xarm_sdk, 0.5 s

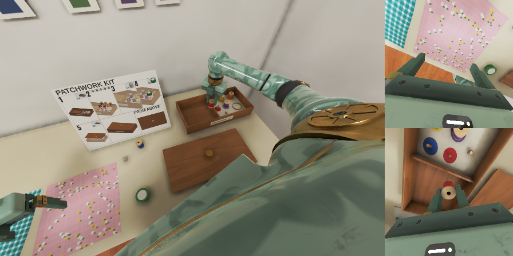R 477 -427 115, -1 0 -100, -94 -35 1, 31. L 372 304 159, 0 0 -100, 0 -100 0, 110. Base. Head -36 54. Camera 122 -43 592, 47 -34 -81, -59 -81 0
right.set_servo_cartesian([477.0, -427.3, 115.1, 179.6, 0.4, -69.4])
right.set_gripper_position(239)
left.set_servo_cartesian([372.1, 304.1, 158.7, -179.8, 0.1, 0.0])
left.set_gripper_position(850)
base.move(0.0, 0.0, 0.0)
head.move(-35.9, 54.5)

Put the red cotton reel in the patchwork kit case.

right.set_servo_cartesian([483.2, -493.9, 115.4, 179.6, 0.0, -80.8])
right.set_gripper_position(185)
left.set_servo_cartesian([372.2, 304.0, 158.6, -179.8, 0.1, 0.0])
base.move(0.1, 0.1, 0.0)
